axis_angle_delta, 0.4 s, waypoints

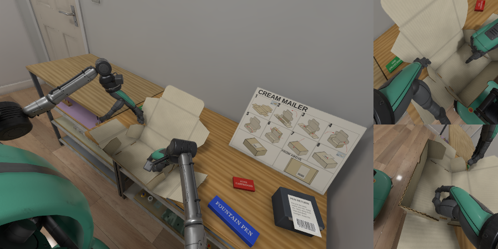R 434 -85 778, -3 -11 -99, 30 95 -11, 0, tips 33 79 95, 29 110 121, 5 40 64, -10 37 59, -22 38 54. L 462 139 878, -46 -15 -87, -86 33 40, 96, tips 15 36 106, 22 -130 107, 4 -130 108, -12 -131 105, -31 -125 83. Base. Camera 103 -330 1354, 70 36 -62, 55 -82 14

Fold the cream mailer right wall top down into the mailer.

right position: -0.2 -0.8 -1.2; rotation: -0.96 0.26 -0.04 3.6; thumb: 0.0 0.0 0.0; index: -0.2 -2.2 0.5; middle: 0.0 0.0 0.0; ring: 0.0 0.0 0.0; little: 0.0 -0.1 0.0
left position: -1.1 0.0 -1.9; rotation: -0.31 0.95 0.08 0.2; thumb: 0.0 0.0 0.1; middle: 0.0 0.0 0.0; ring: 0.0 0.1 -0.1
base: 0.0 0.0 0.0
